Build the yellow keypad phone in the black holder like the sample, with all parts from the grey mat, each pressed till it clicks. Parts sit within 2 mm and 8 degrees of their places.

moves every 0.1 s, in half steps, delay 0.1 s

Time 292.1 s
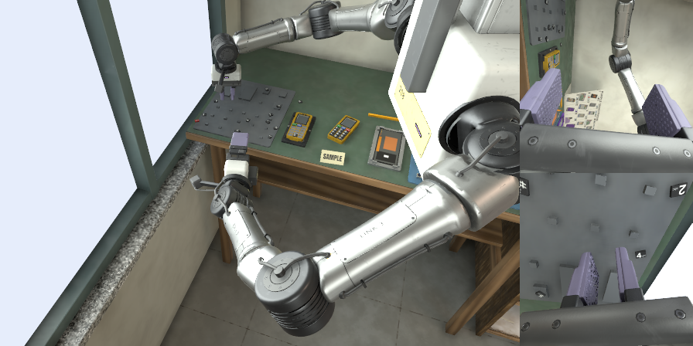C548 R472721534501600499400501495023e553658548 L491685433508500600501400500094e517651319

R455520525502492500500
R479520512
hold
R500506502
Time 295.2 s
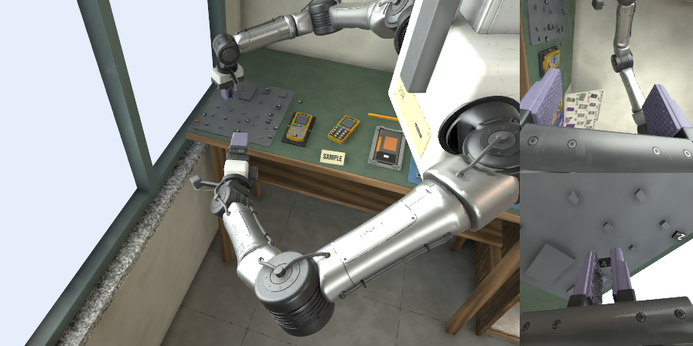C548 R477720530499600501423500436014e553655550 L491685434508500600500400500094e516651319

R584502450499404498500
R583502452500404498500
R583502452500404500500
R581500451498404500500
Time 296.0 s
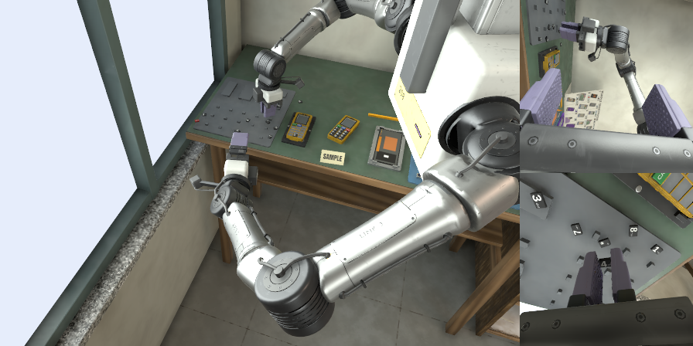C548 R511720509500600500549500413014e568644560 L491685433508500600501400500094e516651319

R578502455500408498500
R567508460500422498500
R552514469498440500500
R531516481498464500500
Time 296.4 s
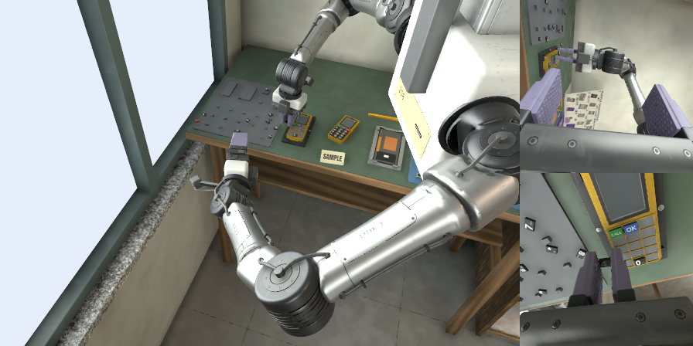C548 R526721500500600500590500457014e571643561 L491685433508500600500400500094e516651319

R514516493500482500500
R502510499
R500504500
hold
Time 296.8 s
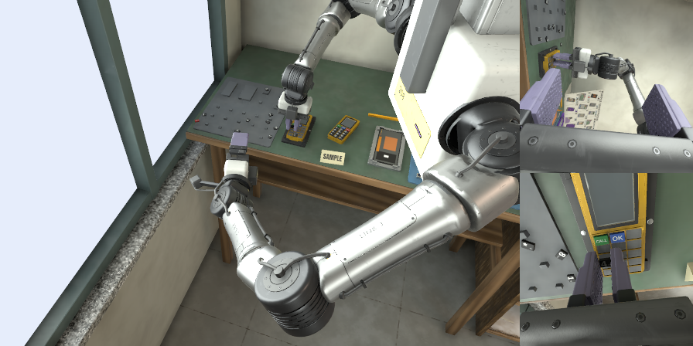C548 R529724498500600500595500468014e571644560 L491685433508500600500400500094e516651319

hold
R498506500
R499512498
R500510498
R500506498
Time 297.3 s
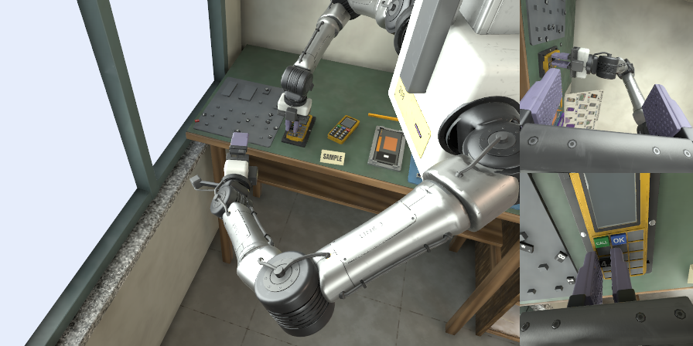C548 R529725498500600500595500468014e571645560 L491685433508500600500400500094e516651319

hold
R500502500500500498514
hold
hold
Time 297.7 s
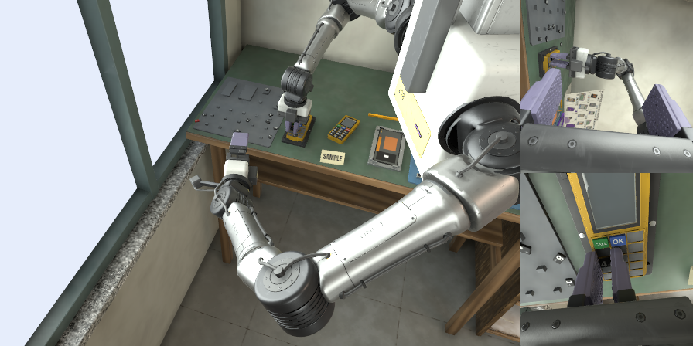C548 R529726498500600500595500468014e571646560 L491685433508500600500400500094e516651319

hold
hold
R500500500500500500489
hold
hold
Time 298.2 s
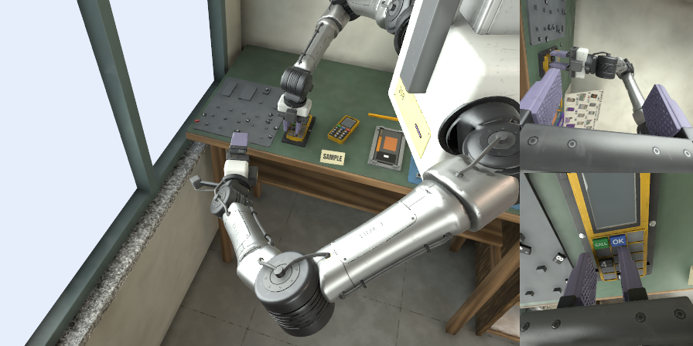C548 R529726498500600500595500468028e571646560 L491685433508500600500400500094e516651319

hold
hold
R500494502
R502488500
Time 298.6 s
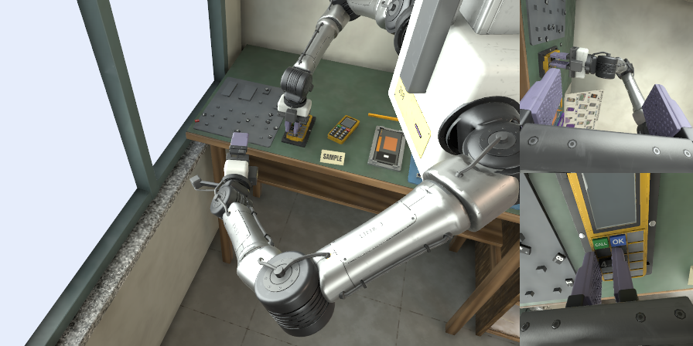C548 R529726498500600500595500468016e571646560 L491685433508500600500400500094e516651319

R509490496
R518496492
R516504493
R507510497
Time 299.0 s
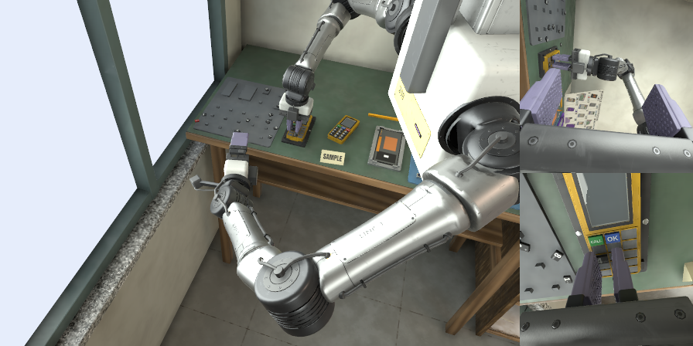C548 R531724497500600500595500468016e571645560 L491685433508500600501400500094e516651319

R500514500
R500514500
R500512500
hold
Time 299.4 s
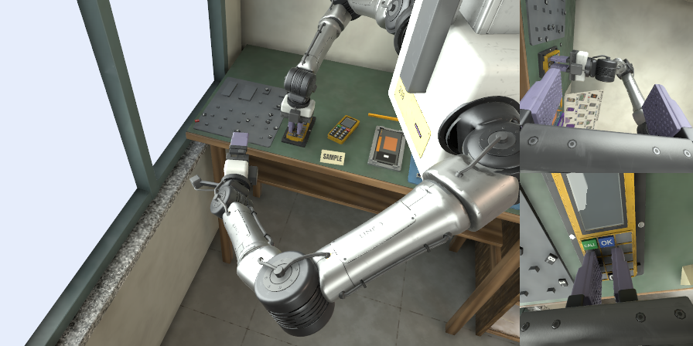C548 R532726497500600500595500468016e572646560 L491685434508500600501400500094e516651319

hold
R502494500
R500478502500502500507
R494472515500506500500
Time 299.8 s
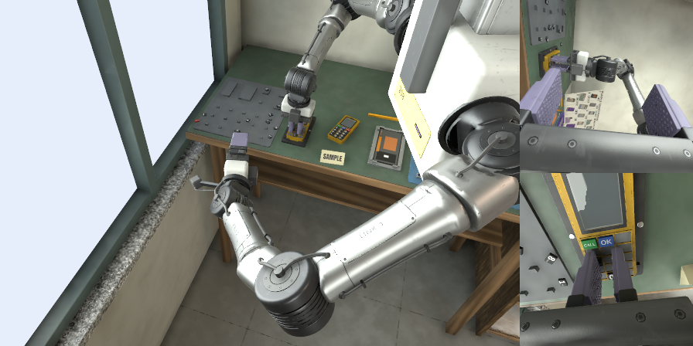C548 R532725497500600500595500468016e572646560 L491686433508500600500400500094e516651319

R486478532500514500500
R474490560500526500500
R464496584500538500500
R456498603500546500500
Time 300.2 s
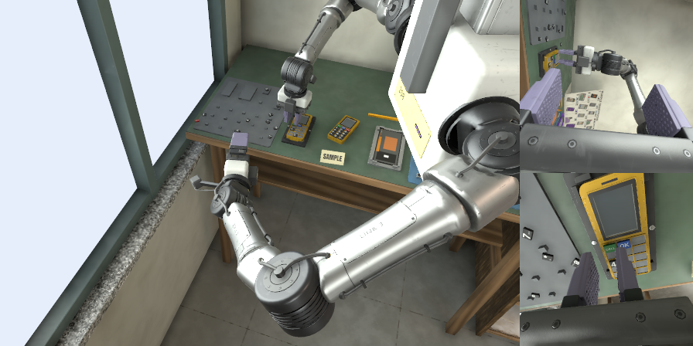C548 R528721506500600500589500455023e573639562 L491685433508500600500400500094e516651319

R452498610500548500500
R452500610500548500500
R454500610500550500500
R454500610502550500500
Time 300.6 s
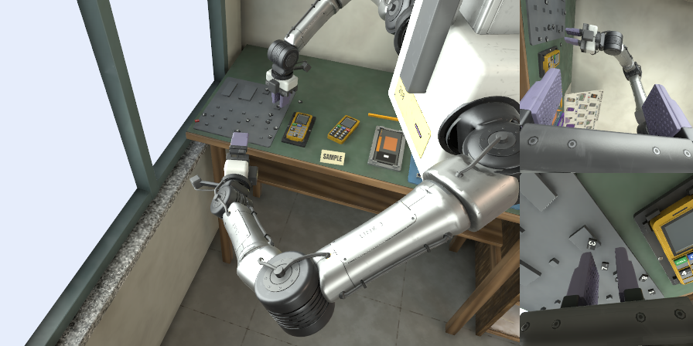C548 R519721529501600500569499427023e576630565 L491685433508500600501400500094e516651319

R454500608502548500500
R460502591500540502500
R469506573500532502500
R482510543502520500500
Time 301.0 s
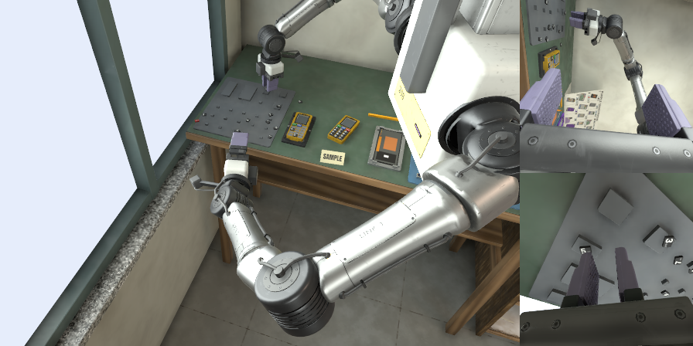C548 R510721550500600499542499409023e576629565 L491685434508500600501400500094e517651319

R492512519
R499508504500502500500
R500504502
hold
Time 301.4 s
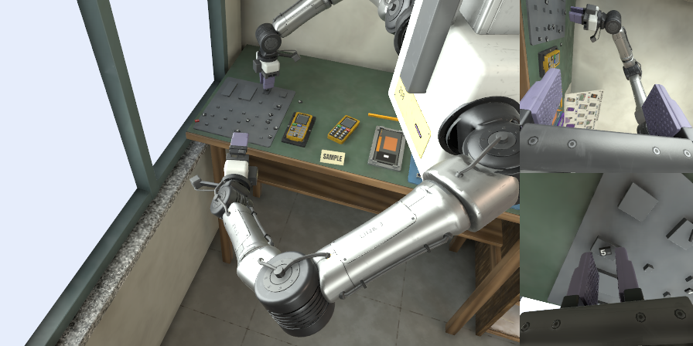C548 R509723554500600500536500407023e575631564 L491685433508500600500400500094e516651319

hold
R500510500
R502518500
R502522500
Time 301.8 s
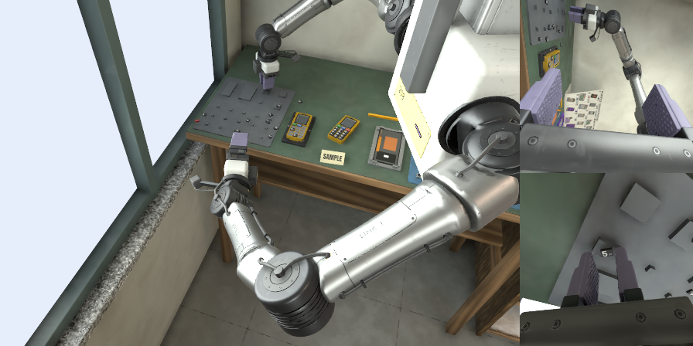C548 R508724554500600500536500407023e575631564 L491685433508500600501400500094e516651319

R500518500
R500514502
R500508502
hold
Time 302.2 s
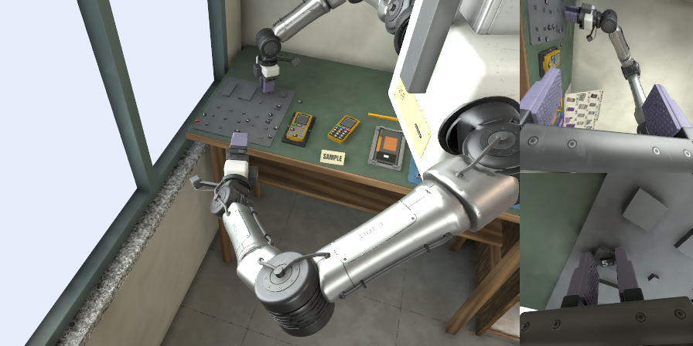C548 R509728554500600500536500407023e574634564 L491685433508500600501400500094e516651319

hold
R499500498502500500487
hold
R500500500
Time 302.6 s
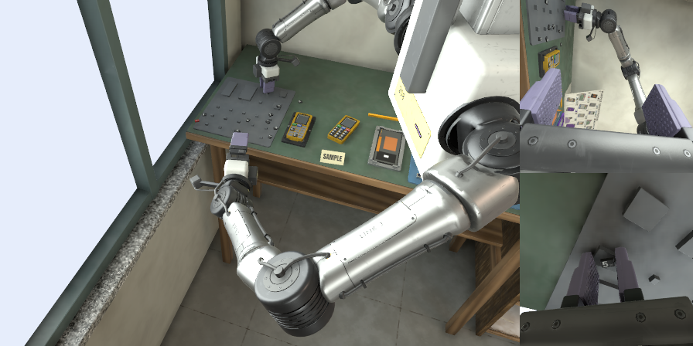C548 R508728554500600500536500407023e574634564 L491685433508500600500400500094e516651319

hold
hold
hold
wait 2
R500482500
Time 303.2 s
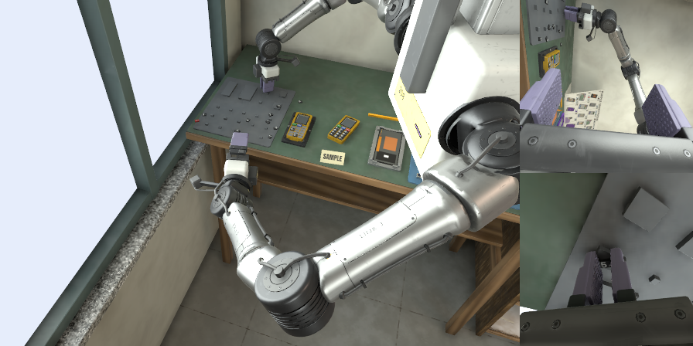C548 R509728554500600500536500407014e574634564 L491685433508500600500400500094e516651319

R501466496
R505462487500494500500
R513470470498486500500
R528484441498474500500
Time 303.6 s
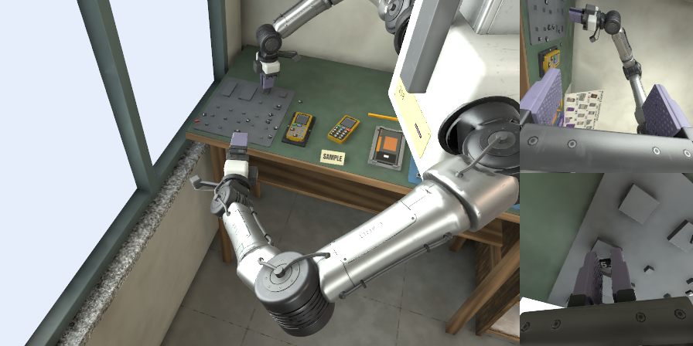C548 R509723553500600501537501407014e576630565 L491685434508500600501400500094e516651319

R538494414500462500500
R547500396500454500500
R549500388500452498500
R551500389499452498500
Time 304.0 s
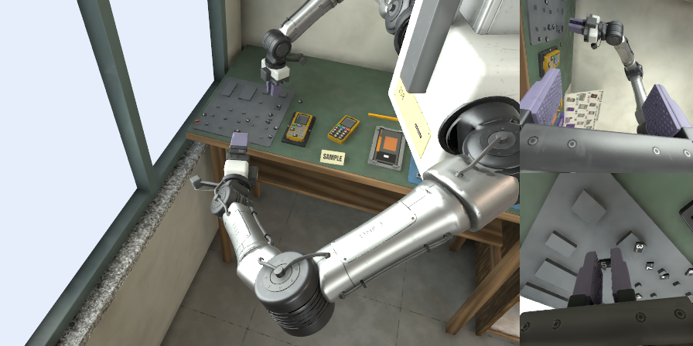C548 R516720537499600500559501419014e577628565 L491685433508500600500400500094e516651319

R549500388498450500500
R549502388498450500500e484536490
R548502390500452500500e478544487
R540506407500460500500
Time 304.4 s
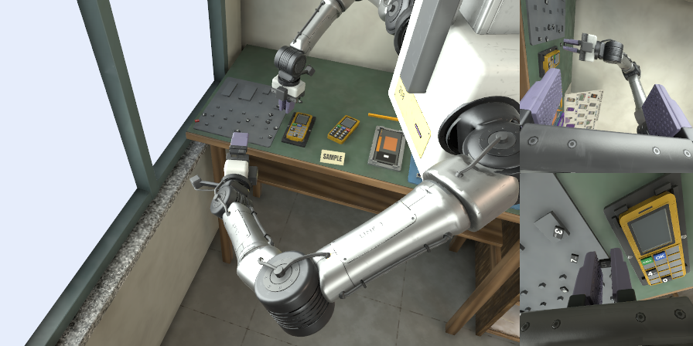C548 R526720514500600500584500445014e575633564 L491685434508500600500400500094e516651319

R534512426500468500500
R521518454500480500500
R509518478500490500500
hold
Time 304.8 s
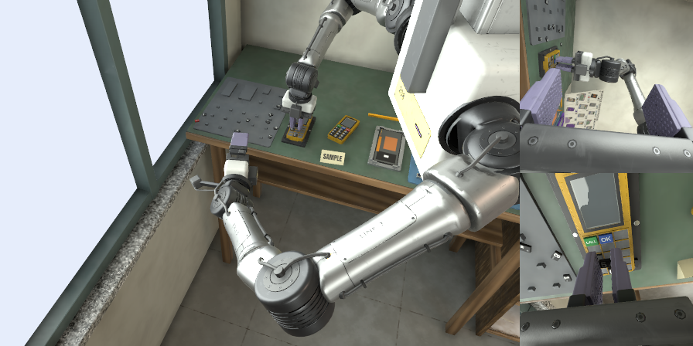C548 R533722497500600500594500467014e572643561 L491685433508500600500400500094e516651319

hold
hold
hold
R500506500
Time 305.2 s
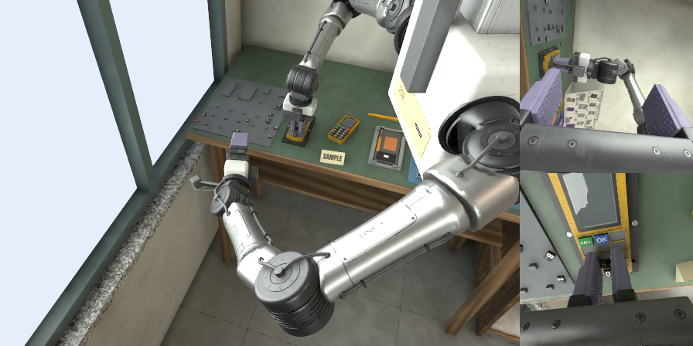C548 R533724497500600500595500468014e572644560 L491685433508500600500400500094e517651319

R502512500
R502512500
hold
hold
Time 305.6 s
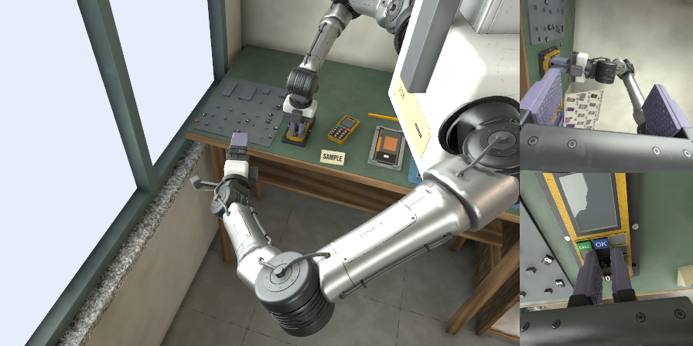C548 R533726497500600500595500468014e572645560 L491685433508500600500400500094e516651319

R500502500500500500514
R500502500500500500503
hold
hold
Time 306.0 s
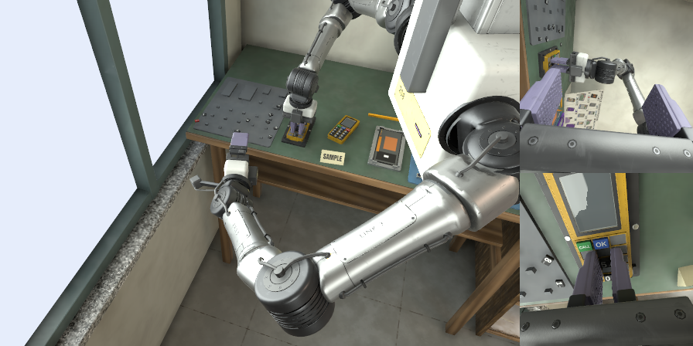C548 R533726497500600500595500468016e572645560 L491685433508500600500400500094e516651319

hold
hold
R500496500
R498490501
R487490503
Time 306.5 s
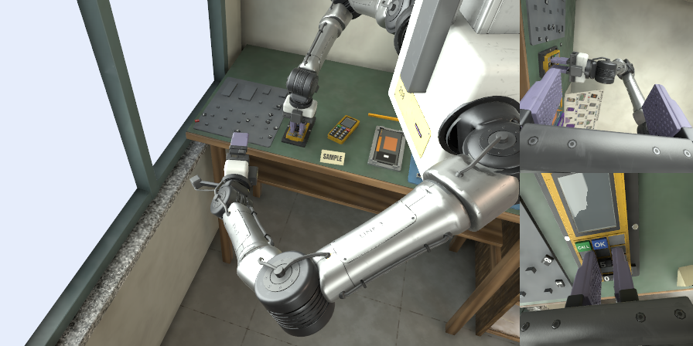C548 R533725497500600500595500468017e572645560 L491685433508500600500400500094e516651319

R478496505
R483504504
R493510503
R500514500
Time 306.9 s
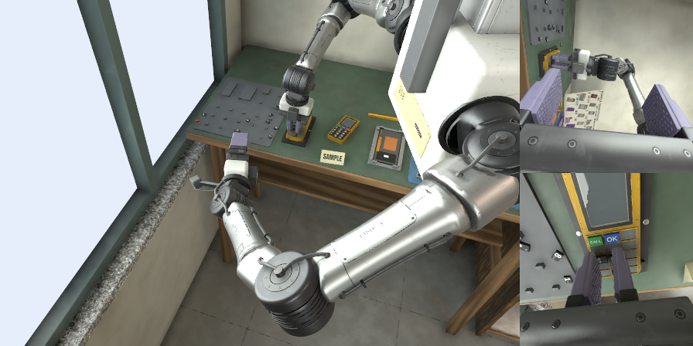C548 R530724498500600500595500468017e571645560 L491685433508500600501400500094e516651319

R500514500
hold
hold
R502494500
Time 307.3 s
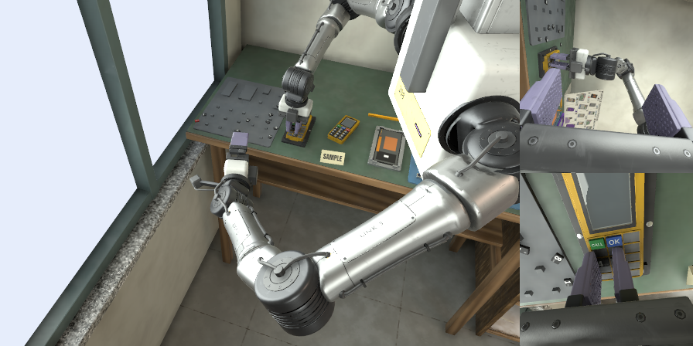C548 R530726498500600500595500468017e571645560 L491685434508500600501400500094e517651319

R498478500498502500506
R485472505493512503500
R465478517486526507500
R436488530474548515500
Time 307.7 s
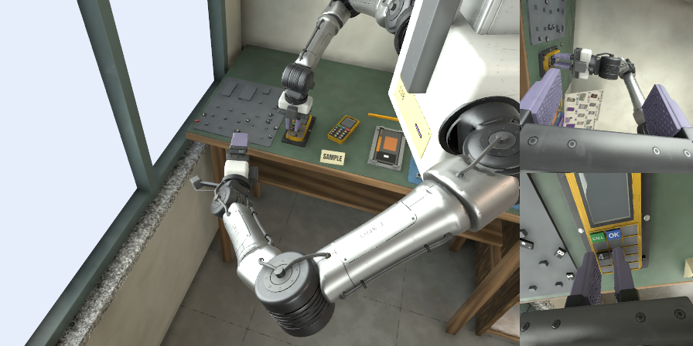C548 R529722498499600498594500465022e571643561 L491685433508500600500400500094e517651319

R411494539464566520500
R406500542465570525500
R419506539474560525500
R449512525483538519500
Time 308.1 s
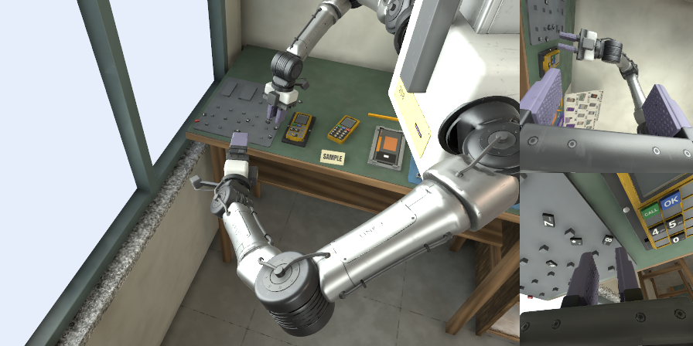C548 R513721506482597481572500430023e574637563 L491685434508500600501400500094e517651319

R475514511491518510500
hold
R498504500500502502500
hold
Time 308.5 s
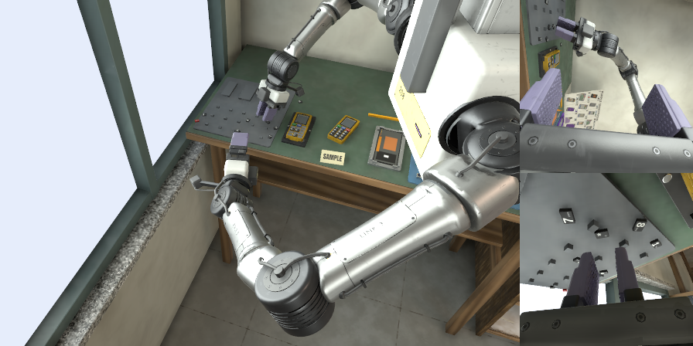C548 R506723509470593478558499418023e574638563 L491685433508500600500400500094e516651319

hold
R500510500
R500518500
R500522500
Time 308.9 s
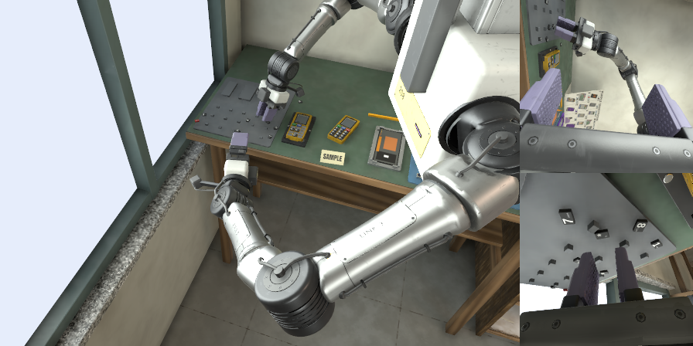C548 R506724509469593478557500418023e574638563 L491685433508500600500400500094e516651319

R500518500
R500514500
R500508500
hold
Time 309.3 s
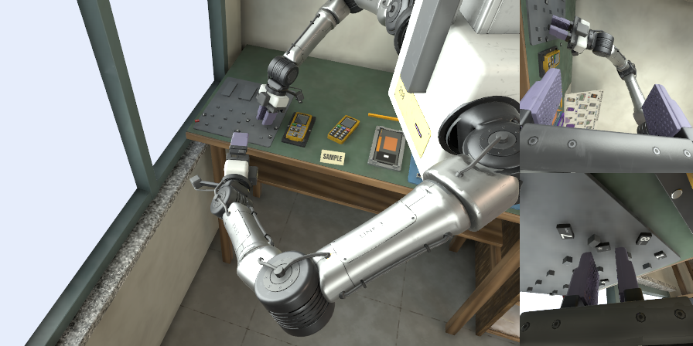C548 R506728509469593478558500418023e574641562 L491685433508500600500400500094e516651319

hold
R498500500500500500487
hold
hold
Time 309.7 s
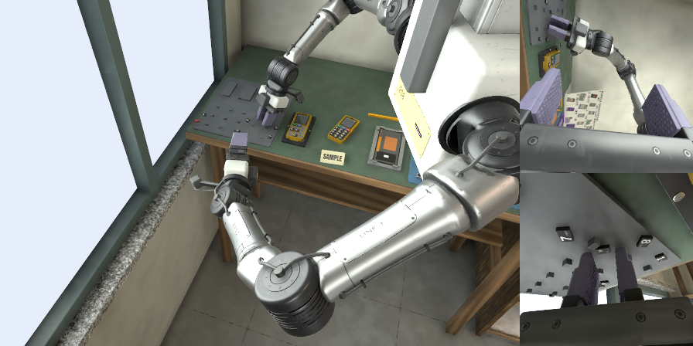C548 R506728509469593478558500418021e574641562 L491685433508500600500400500094e516651319

hold
hold
hold
R500482500
R502466499500498500500
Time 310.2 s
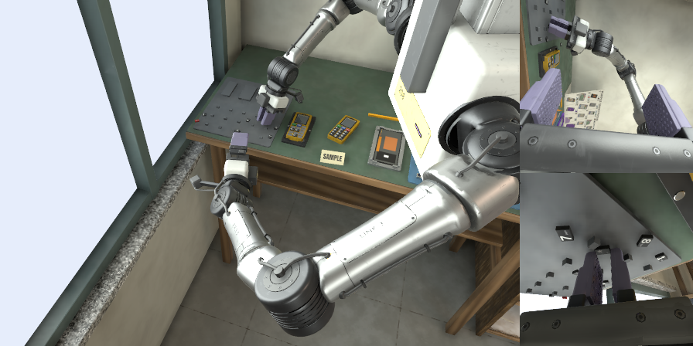C548 R506728509469593478558500418014e574641562 L491685433508500600500400500094e516651319

R513460489500488500500
R529468472500474500500
R554480445500452500500
R573492425498434501500
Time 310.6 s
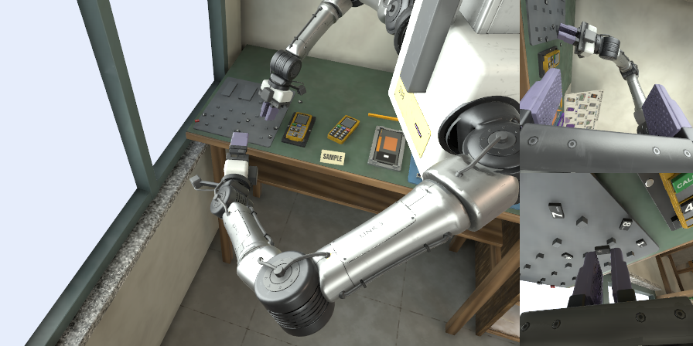C548 R510720505472593475568500426014e575636563 L491685434508500600501400500094e516651319

R578502422498430501500
R569508434498438500500
R543510457498460500500
R520512478498482500500
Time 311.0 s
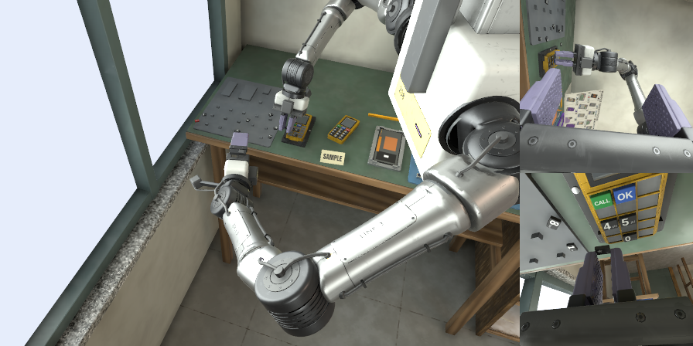C548 R524721490486592464593500464014e575638563 L491685433508500600500400500094e516651319

R508508494500494500500
hold
R500500500
hold
hold
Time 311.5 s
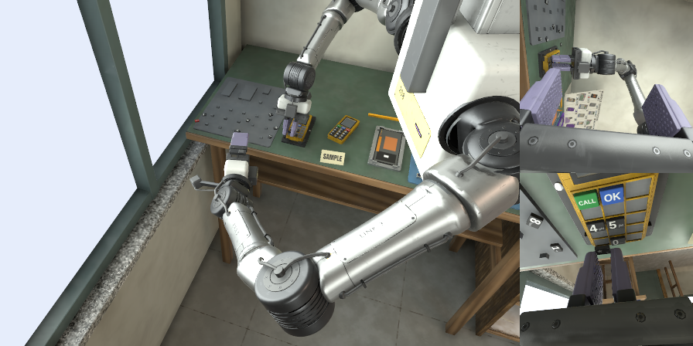C548 R526722488488592463595500469014e575640562 L491685433508500600501400500094e516651319

hold
R500506500498500500500
R500510500
R500508500
hold
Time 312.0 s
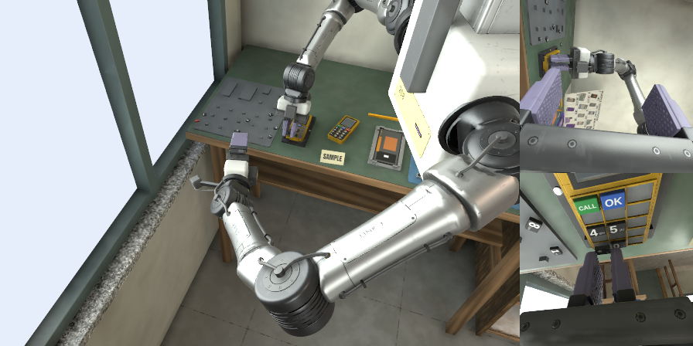C548 R526723488488592462595500469014e574640562 L491685433508500600500400500094e516651319

R500502500
R500502500500498500514
R500502500500498500503
R500500500500500500500
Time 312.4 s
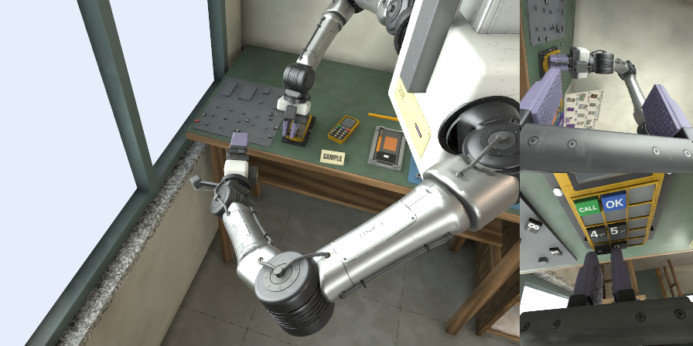C548 R526724488488592462595500470014e574641562 L491685433508500600501400500094e516651319

hold
hold
hold
hold
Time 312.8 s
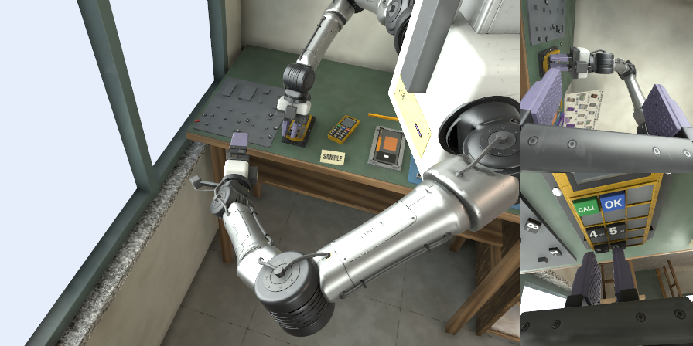C548 R526724488488592462595500469017e574641562 L491685433508500600500400500094e516651319

hold
hold
R500496500
R500490500
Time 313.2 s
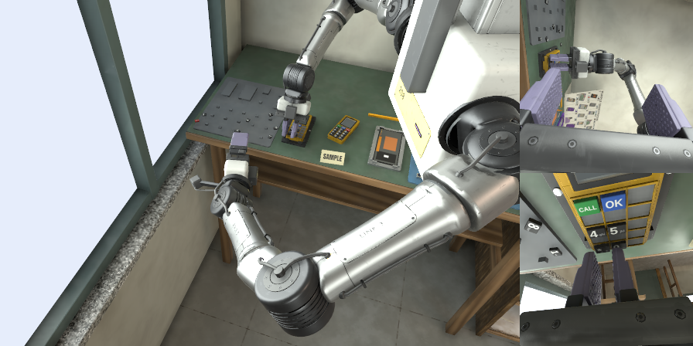C548 R526724488488592462595500469017e574641562 L491685433508500600500400500094e516651319

R509490496
R518496492
R516504491
R507510497
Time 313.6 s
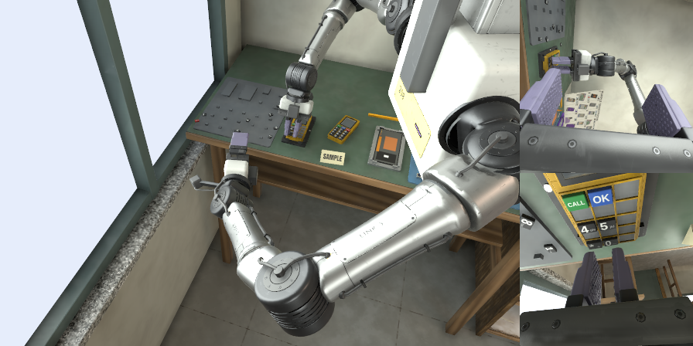C548 R528722487488592462595500469017e575640562 L491685433508500600500400500094e516651319

R500514500
R500514500
R500512500
hold
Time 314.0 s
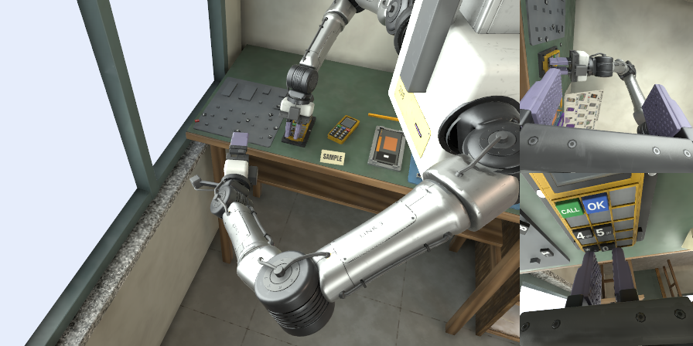C548 R528724487488592462595500469017e575641562 L491685434508500600501400500094e516651319

hold
hold
R502492500
R500478502502500500497
R488474507502502500500
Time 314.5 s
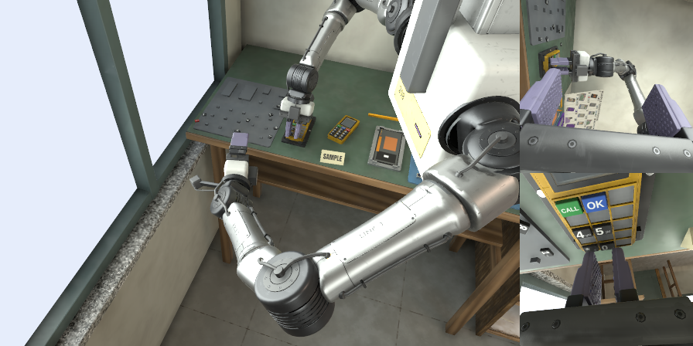C548 R528723487488592462595500469017e575640562 L491686433508500600500400500094e517651319

R474482516507504497500
R451492534515506495500
R432498546520508492500
R417500559525510491500
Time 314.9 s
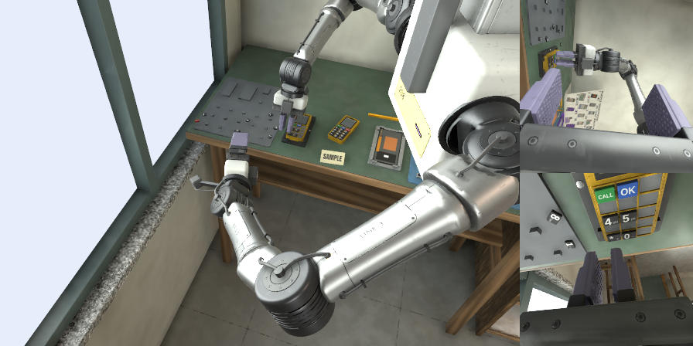C548 R521720492489595470594500466014e574639562 L491685433508500600500400500094e516651319

R409500565527510490500
R407500567529512488500
R411504564527512488500e448526476
R426512553523510491500
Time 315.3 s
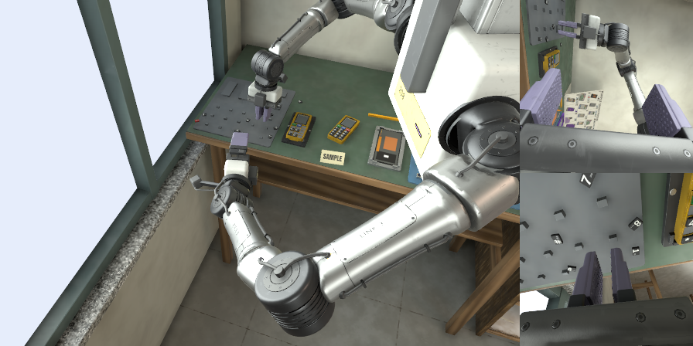C548 R503720506496599489591499459014e566644559 L491685434508500600500400500094e517651319

R443520540518506494500
R468524523511504496500
R487522511507502497500
R497514503
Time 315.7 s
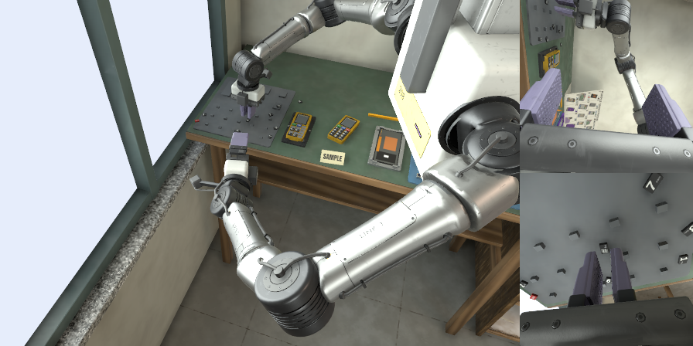C548 R493724513500600499589499455014e558649555 L491685433508500600501400500094e517651319

hold
R500500500
hold
R500502500
R500510498
R500518498
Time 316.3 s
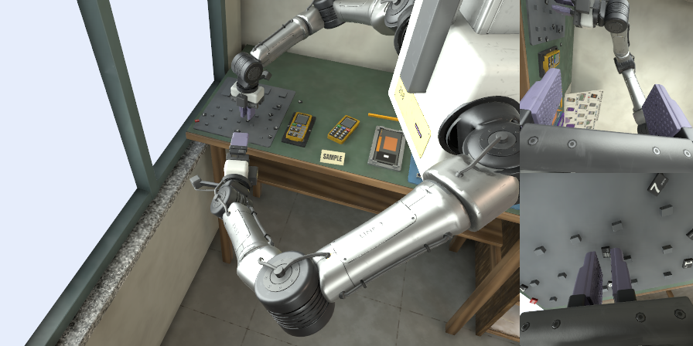C548 R492725513500600500589500455014e557650554 L491685433508500600500400500094e516651319

R500520498500498500500
R500518500
R500514500
R500508500
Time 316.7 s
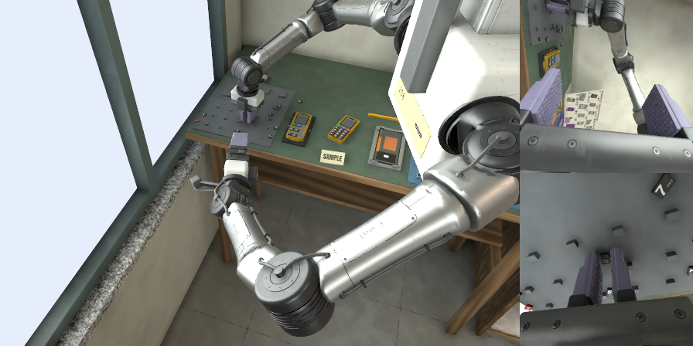C548 R492728513500600500589500455014e557652553 L491685433508500600500400500094e516651319

R500504500
hold
R500500500500500502494
hold
